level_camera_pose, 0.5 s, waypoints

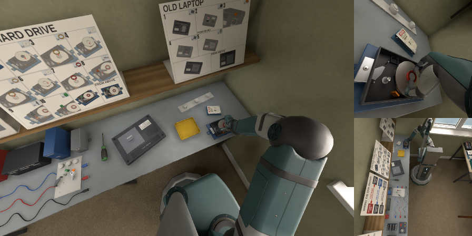R 348 774 352, 14 99 -2, 14 0 99, 15, tips 15 25 107, 17 67 108, 7 43 65. Base. Head 68 62. Camera 801, 0 88 47, 100 0 0
R587694338514599498514500599015t500500500i500500500m500500500 B500500500 E500500

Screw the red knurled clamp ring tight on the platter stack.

R586694338492600504544500590000t503514494i503484492m500501498
